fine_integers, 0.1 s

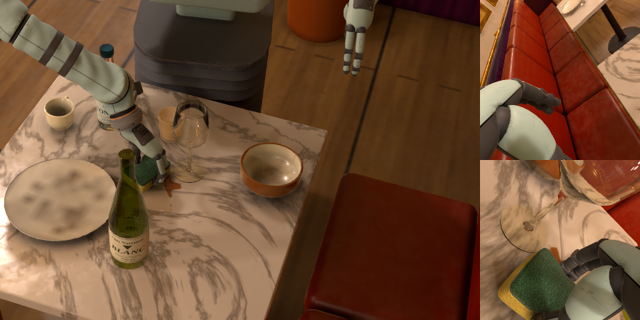R 492 -66 693, 1 -6 -100, 54 84 -4, 41, tips 13 12 105, 18 66 106, 4 66 105. L 483 285 1037, 0 0 -100, -100 0 0, 81, tips 13 10 103, 18 -89 104, 3 -90 105. Camera 1613 112 1869, -71 0 -71, -7 99 8
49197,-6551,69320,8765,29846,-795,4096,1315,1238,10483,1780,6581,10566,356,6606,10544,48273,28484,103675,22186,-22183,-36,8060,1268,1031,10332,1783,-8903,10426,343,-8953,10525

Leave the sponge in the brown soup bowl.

50738,-5676,69277,8109,30028,-797,2602,1232,1678,10445,1777,6330,10540,357,6445,10521,48286,28496,103665,22184,-22179,-33,8060,1269,1031,10332,1783,-8903,10426,343,-8953,10525
